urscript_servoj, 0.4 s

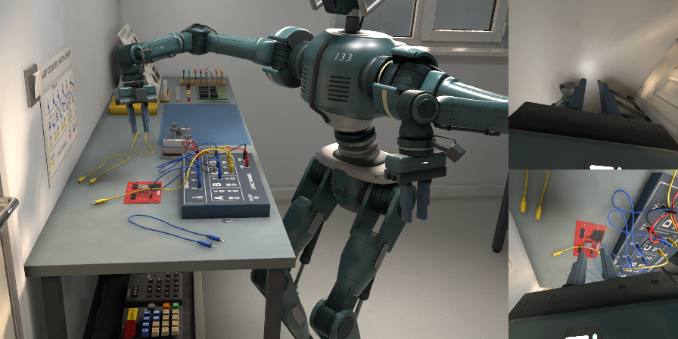R joints 101 66 -104 88 -72 81 -64, 484 -363 165, 2 25 -97, -99 10 0, 26. L joints 124 95 -117 120 -99 100 -81, 330 463 180, 4 17 -99, 97 -26 -1, 26. Torso joints 384. Base. Camera 1180 989 628, -60 -72 -36, -78 63 4
servoj([1.7689, 1.1500, -1.8120, 1.5321, -1.2621, 1.4067, -1.1211]) # right
rq_move(195) # right
servoj([2.1686, 1.6663, -2.0428, 2.1016, -1.7262, 1.7401, -1.4078]) # left
rq_move(194) # left
set_torso([0.384])
set_base([0.000, 0.000, 0.0000])

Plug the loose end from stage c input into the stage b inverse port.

servoj([1.7308, 1.1075, -1.8189, 1.5277, -1.2558, 1.0617, -0.5410]) # right
servoj([2.1710, 1.6660, -2.0400, 2.1010, -1.7234, 1.7444, -1.4086]) # left
set_torso([0.382])
